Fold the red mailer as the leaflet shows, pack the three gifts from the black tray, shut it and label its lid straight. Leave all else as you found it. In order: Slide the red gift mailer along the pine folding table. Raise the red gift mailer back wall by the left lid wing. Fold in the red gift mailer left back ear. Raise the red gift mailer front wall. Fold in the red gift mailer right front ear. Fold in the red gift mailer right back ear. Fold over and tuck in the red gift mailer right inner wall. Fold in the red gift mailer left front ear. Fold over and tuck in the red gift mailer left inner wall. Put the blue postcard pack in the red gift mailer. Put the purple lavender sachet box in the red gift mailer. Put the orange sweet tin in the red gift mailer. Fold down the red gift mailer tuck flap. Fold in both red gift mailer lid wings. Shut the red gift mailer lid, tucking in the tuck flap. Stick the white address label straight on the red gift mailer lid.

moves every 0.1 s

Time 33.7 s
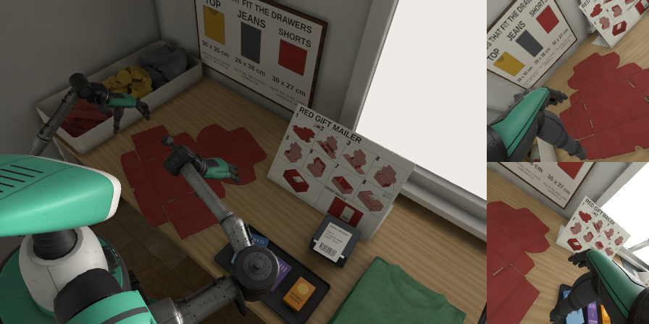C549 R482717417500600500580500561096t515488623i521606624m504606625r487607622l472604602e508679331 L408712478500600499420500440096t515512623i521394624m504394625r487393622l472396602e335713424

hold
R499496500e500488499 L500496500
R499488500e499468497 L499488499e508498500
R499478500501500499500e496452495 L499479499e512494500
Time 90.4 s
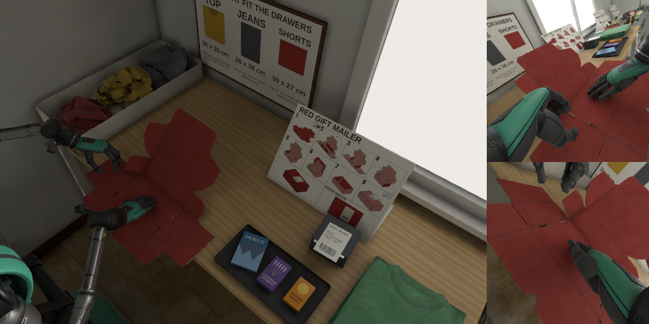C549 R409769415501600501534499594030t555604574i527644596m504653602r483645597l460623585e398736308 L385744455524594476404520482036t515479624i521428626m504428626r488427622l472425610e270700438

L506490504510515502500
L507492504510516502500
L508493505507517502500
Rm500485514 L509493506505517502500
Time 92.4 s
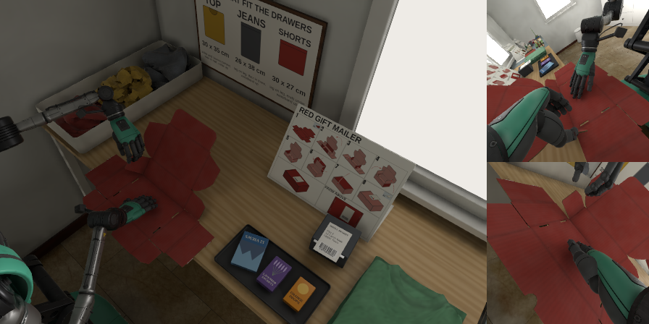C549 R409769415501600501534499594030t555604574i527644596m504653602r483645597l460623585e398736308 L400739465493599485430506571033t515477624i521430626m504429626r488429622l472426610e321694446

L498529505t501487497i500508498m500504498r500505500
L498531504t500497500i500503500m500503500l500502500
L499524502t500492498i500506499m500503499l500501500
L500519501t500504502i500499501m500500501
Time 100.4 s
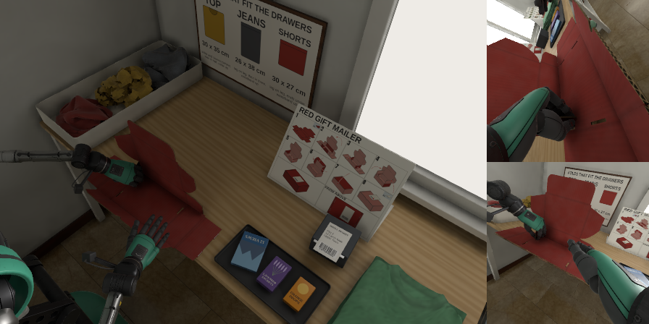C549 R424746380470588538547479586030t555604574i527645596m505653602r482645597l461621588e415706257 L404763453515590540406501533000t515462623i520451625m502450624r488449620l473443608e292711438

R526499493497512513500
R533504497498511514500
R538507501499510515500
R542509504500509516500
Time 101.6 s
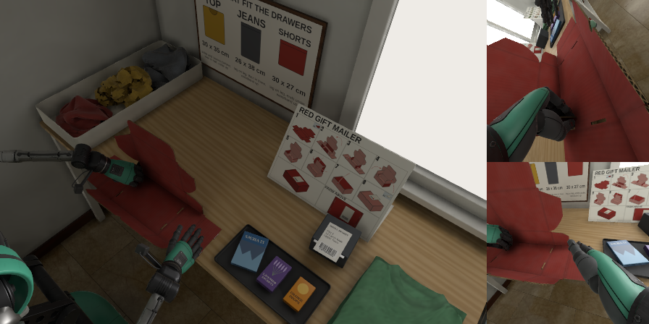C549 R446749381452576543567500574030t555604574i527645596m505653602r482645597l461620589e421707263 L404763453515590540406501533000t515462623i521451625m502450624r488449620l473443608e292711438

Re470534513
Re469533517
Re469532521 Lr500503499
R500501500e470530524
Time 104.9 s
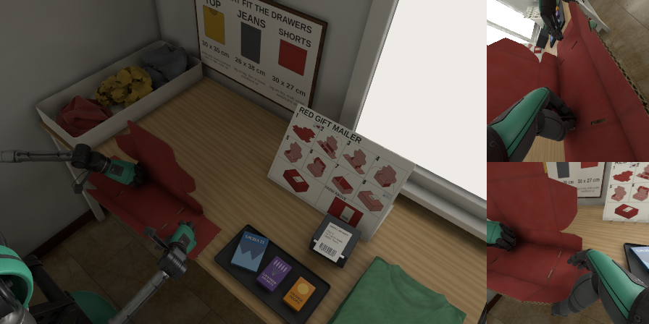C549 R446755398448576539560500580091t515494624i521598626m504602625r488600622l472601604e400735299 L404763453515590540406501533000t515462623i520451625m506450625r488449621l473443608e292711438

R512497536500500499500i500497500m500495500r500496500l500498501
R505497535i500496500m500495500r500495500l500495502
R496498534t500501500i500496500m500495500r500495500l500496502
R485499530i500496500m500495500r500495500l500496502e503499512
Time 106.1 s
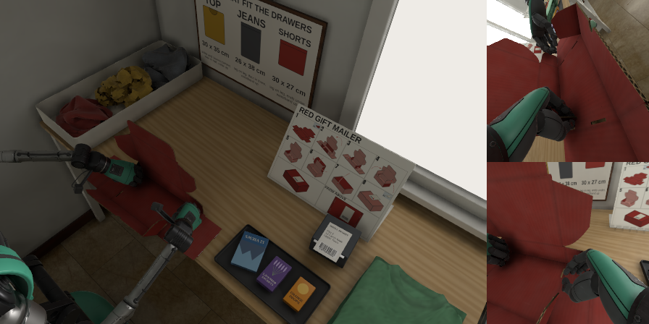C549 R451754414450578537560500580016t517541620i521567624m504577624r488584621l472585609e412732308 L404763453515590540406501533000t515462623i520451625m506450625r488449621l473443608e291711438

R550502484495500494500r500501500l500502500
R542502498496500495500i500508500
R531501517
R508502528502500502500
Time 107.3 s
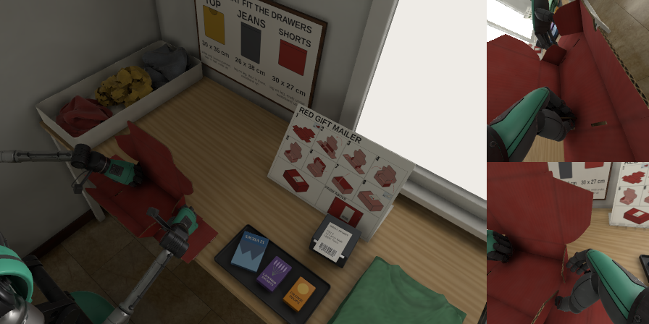C549 R443755413449577539561500579061t515509624i520586625m504585625r488585621l472588609e407734305 L404763453515590540406501533000t515463623i521452625m504450624r488449621l473443608e291711438

R479501518t501494500i501503501l500503499
R489501515t501494500l500503499
R493501513t501497500i501502500m500501500l500502499 Lt506463479m500507496r501504498
R496501512t501493500i501507500m500505500r500505500l499507497
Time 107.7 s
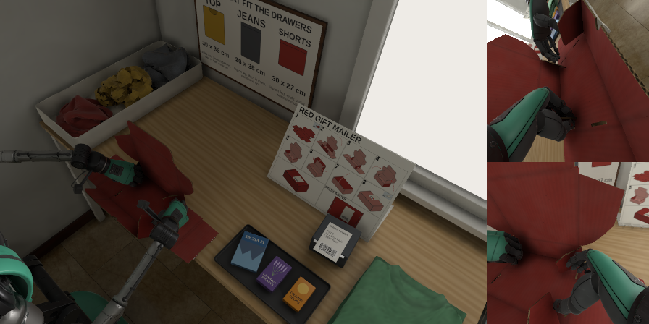C549 R437755419449577539560500580071t514503624i521589626m504589625r488590621l473589609e405735309 L404763453515590540406501533000t515462623i521452625m504450624r488449621l473443608e291711438

R497501511t501493500i501508499r500505500
R499501510t502494500i500508499
R501500508t502497500i500505499
R509499495t501498500e500500499
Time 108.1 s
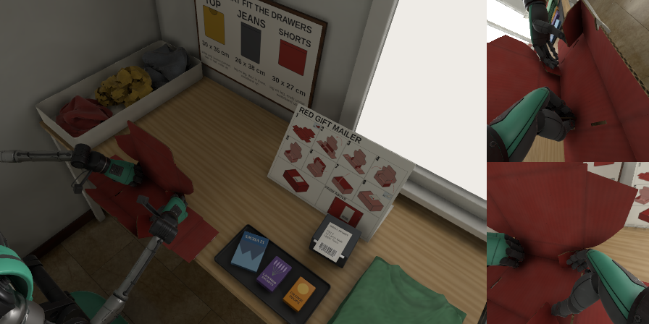C549 R436755422449577539560500580084t515496624i521597625m504593626r488594621l473592608e405735312 L404763453515590540406501533000t515462623i521452625m504450624r488449621l473443608e291711438

R519498476t500506501i500497501m500500499
R527497462501500502500t500513501i499492501m500498500
R529496459503500504500t500521501i499489501m500495500
R529496459504500506500t500498499i500501499m500502500
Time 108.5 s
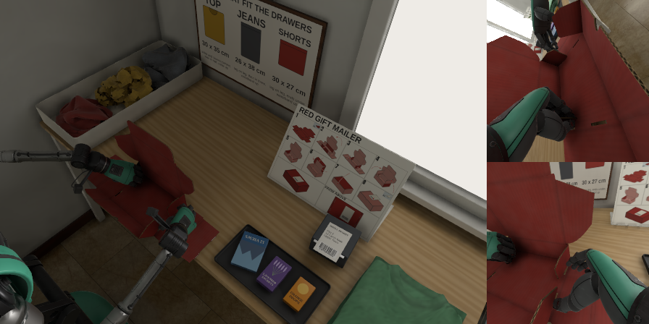C549 R445754410447575540560500580067t516508625i521590626m504591625r488594621l473592608e408734304 L404763453515590540406501533000t515462623i521452625m504450624r488449621l473443608e291711438

R528496459505501507500m500503500 Lm501506498
R517497459507501509500
R500500458508502511500
R486502458508503513500 Lm501507496
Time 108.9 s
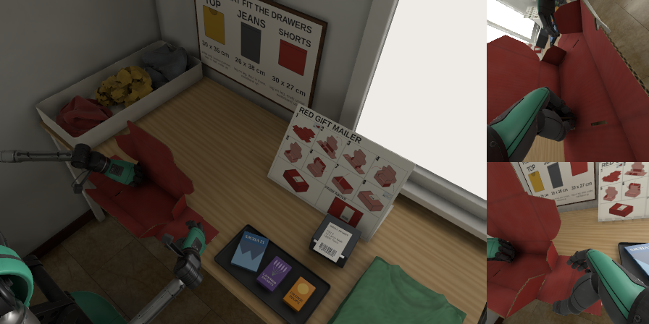C549 R452752393439564547562500579079t515500624i521595625m504594625r488594621l473592608e406733293 L404763453515590540406501533000t515462623i521452625m504450625r488449621l473443608e291711438

R476503459508504514500
R472503460508504514500e456501476
R471503461508504513500
R479503472506503510500
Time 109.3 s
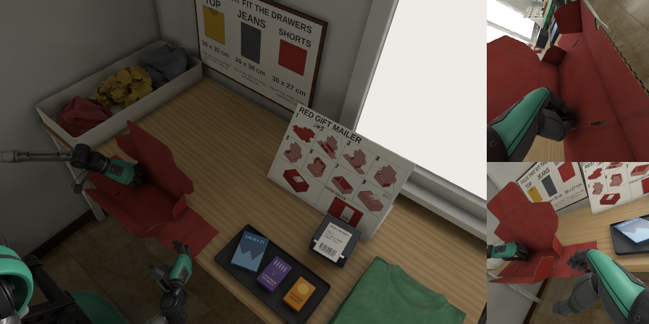C549 R441752377432546558566503575080t515500624i521595625m504594625r488594621l473592608e389733283 L404763453515590540406501533000t515462623i521452625m505450625r488449621l473443608e291711438

R489502488
hold
L499507500
hold
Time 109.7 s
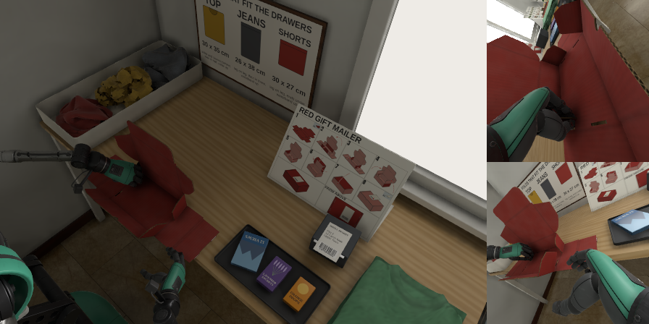C549 R439752374431541559567504575080t515500624i521595625m504594625r488594621l473592608e385732281 L404763453515590540406501533000t515462623i521452625m505450625r488449621l473443608e291711438

hold
hold
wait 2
R495512502503504503500t500505500i500494500m500496500r500496500l500495501e492498495
R490524503507509506500t500506500i500493500m500495500r500495500e484496492
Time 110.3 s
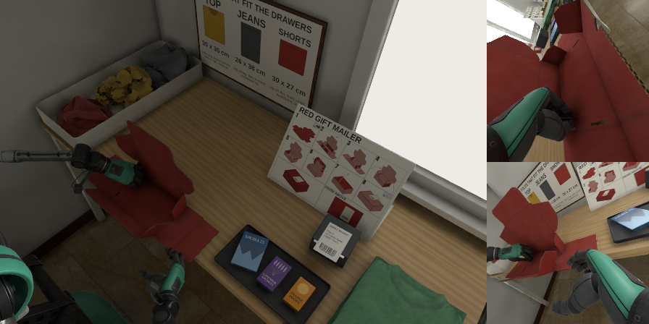C549 R437755374432538563569504572074t515502624i521591625m504592625r488592621l473588610e384732280 L404763453515590540406501533000t515463623i521452625m505450625r488449621l473443608e291711438

R488532503508512507500t500506500i500493500m500495500r500495500e481497494
R492531503508512507500t500506500i500495500m500495500r500495500l499501499e483499500
R495531503508512507500m500495500r500495500l499503499e486501506
R498530505508511507500t500509500i500494500m500498500e490503509
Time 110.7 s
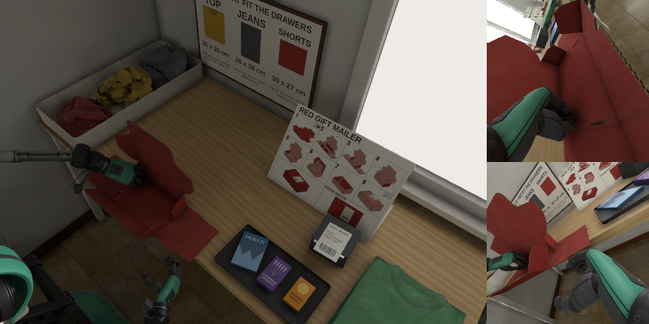C549 R435767376440522577580503561061t516509624i521585625m504586625r488586621l473583611e378732280 L404763453515590540406501533000t515462623i521452625m505450625r488449621l473443608e291711438

R500527510507510506500t499501500i500499500m500498500l499505498e497505512
R503520515505508505500t500502500i500499500m500499500l499504499e504505512
R507507521503503503500t500498500i500501500m499500500r500501500e516503506
R509495523501498501500t500497500i500503500m500502500r500502500l499504499e525502501
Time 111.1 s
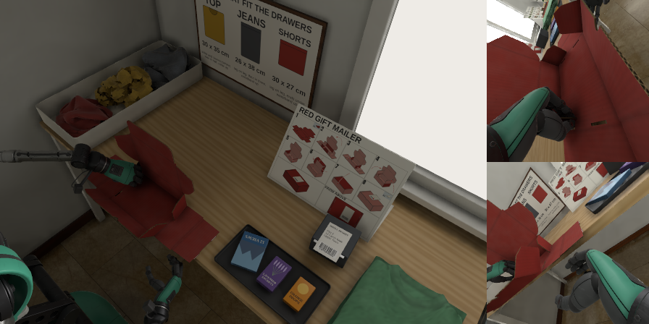C549 R437772383445513583584504555058t515511624i521583625m504585625r488585621l473585610e379733284 L404763453515590540406501533000t515462623i521452625m505450625r488449621l473443608e291711438

R508482516501493499500t500495500i500504500r500503500l499505499e525499495
R504474506500490498500t500497500i500502500m500501500r500501500l500503499
R502473500496489494500t500493500i500506500m500505500r500505500l500506498
R500477500493490489500t500494500i500508500m500506500r500506500
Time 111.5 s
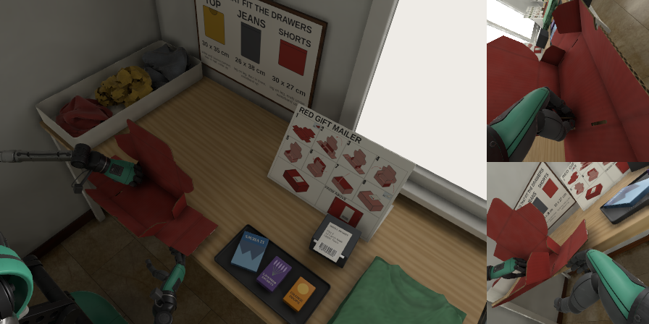C549 R438763385436519574576502565069t515505624i521589625m504589625r488590622l472592608e389732281 L404763453515590540406501533000t515462623i521451625m505450624r488449620l473443608e291711438

R500480502491490486500t500495500i500508500
R500482504491490485500t500499500i501504500m500501500r500501500
R500484506492492484500t500497500i501505500m500503500r500503500l500503499
R500487508493494482500t500497500
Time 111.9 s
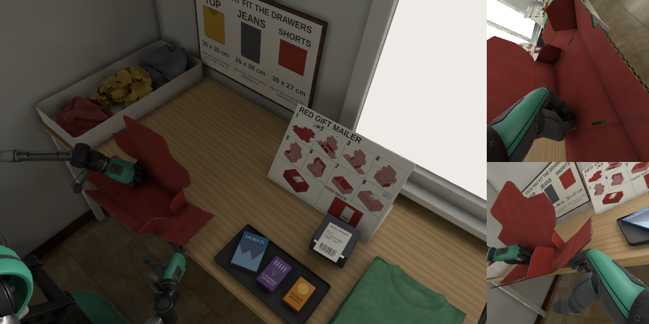C549 R437758386435542563567494574079t515501624i520597625m504593625r488594622l472595607e398728274 L404762454515590540406501533000t515463623i521451625m505450624r488450620l473443608e291711438

R500489511494494481500
R501491513494495482500t500497500i501502500m500503500r500502500l500502499
R499492513494497483500t500496500i502504500m500504500r500504500l500504498 Lt506462478i498521488m500509494r500502499
R497493513494500484500m500504500
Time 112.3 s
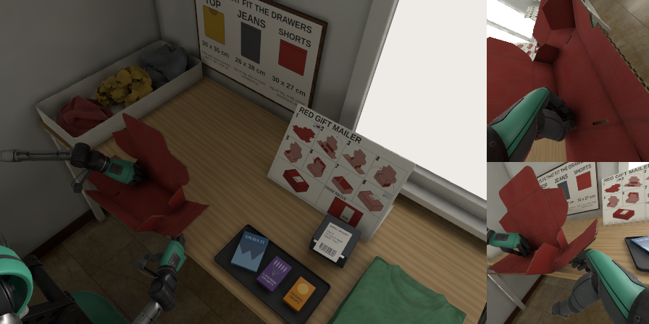C549 R437755390445562556561484578088t515496624i521601625m504597625r488598622l473597606e404725273 L404762454515590540406501533000t515463623i521451625m504450624r488450620l473443608e291711438

R493495512494506486500t500498500
R489497512495512489500
R486497511495516491500i501500500
R486496511495517491500i501500500
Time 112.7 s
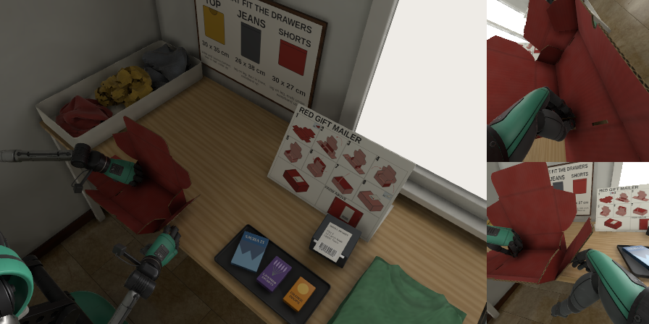C549 R433754394465573559571480568090t515495624i521601625m504599625r488599622l473598606e398726272 L404762454515590540406501533000t516463623i521451624m504450624r488450620l473443608e291711438

R487497511495518491500i501499500
R488497512495517492500t500504500i501498500m500497500r500497500l500498501e439515531
R492497513492514496500t500505500i500496500m500495500r500496500e459512532
R497495515489511499500t500502500i501499500m500499500e483510532
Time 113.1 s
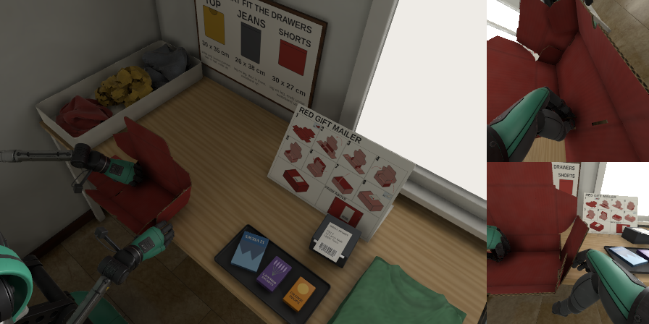C549 R430753398485580557582478552082t515499624i520596626m504595625r488596622l473596606e376733283 L404762454515590540406501533000t516463623i521451624m504450624r488450620l473443608e292711438

R502493517490509500500t500509501i501495501m500498500e500510529
R504491518492507497500t500500501i501498500m500499500e510507523
R506489517497504491500t501499500i502499500m500499500e518504509
R507486517502500485500t502494499i502503499m500502500r500502500l500502499e523501497
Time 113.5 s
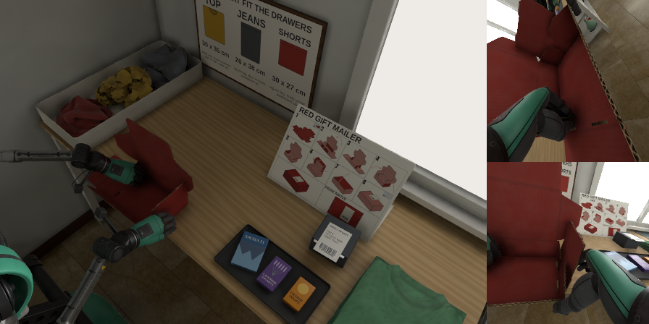C549 R433748404497585552585475546081t514499625i520594626m504595625r488595622l473596607e379736292 L404763454515590540406501533000t515462623i521451624m504450624r488450620l473443608e292711438

R505488515505496483500t502495499i502504499e524499491
R503490514504493484500i502504500m500502500r500502500e521498492
R500492511503489486500i502503500e523496490
R498495509501485488500t504503501
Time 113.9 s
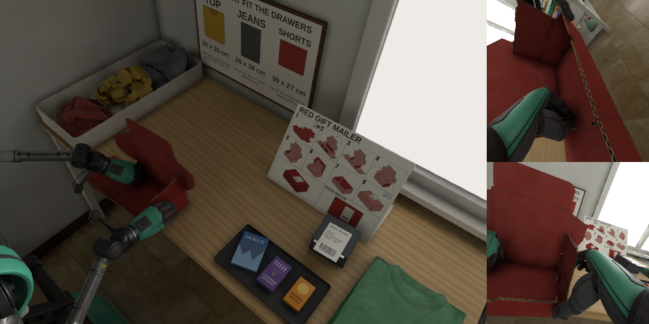C549 R434745409509582557571455554091t513492623i521599625m504597625r488597622l473596606e388735289 L404763454515590541406501533000t516462623i521451625m504450624r488450620l473443608e292711438

R496497507500484489500i501500500
R495497507499483490500t502504501i501497500m500497500r500497500l499498501
R493498508496483492500i501494500m500495500r500495500
R492499508493483493500t500505501i501493501
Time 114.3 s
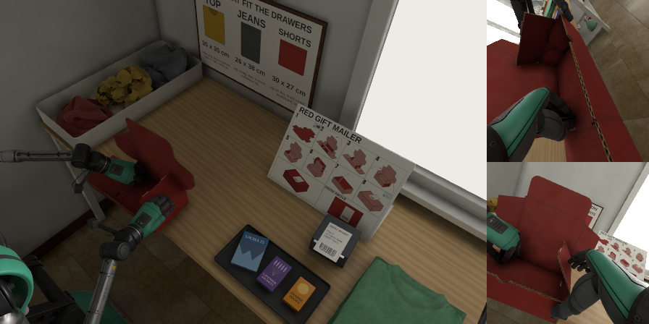C549 R432743411507583556550449569089t515492623i519597625m504593625r488594622l472595607e403731284 L404763454515590541406501533000t516462623i521451625m504450624r488450620l473443608e291711438

R492501507491483494500t500514503m500499500r500496500l500498501
R493503506489483495500t501532502i501486502m500496500r500498500
R494504505487486496500t503548497i501478501m500491499
R495504505486489497500t503546493i501477500m500490499
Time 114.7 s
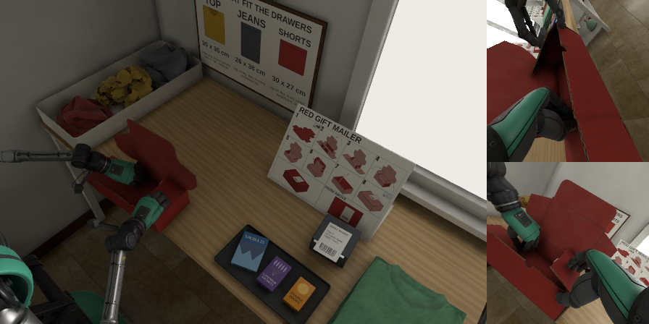C549 R429745412503590543531458585046t515524625i520582626m504586625r488591622l472593608e421723286 L404763454515590541406500533000t516462623i521451625m504450624r488450620l473443608e292711438

R496505505485491498500t502531492i500481498m500488499r500499500l500499500
R497505504485492499500t502524490i500477495m500480498r500493500l500493501 Lt504463478m501509495
R498504503490495500500t502510495i500484496r500488500l500489501
Rt501501500i501493499m500489500r500484500l500485501
